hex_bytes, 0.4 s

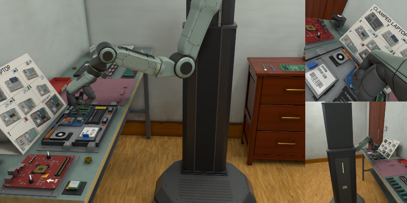R -312 544 1124, 0 100 0, -99 0 -17, 0, tips 29 54 97, 22 64 151, 8 52 91, -14 48 80. Base. Camera 618, -1 41 91, 100 4 0

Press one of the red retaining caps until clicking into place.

77B9D381E7FE80D7FFFFF7F17F67F98087D57F1800800800800800800800800800
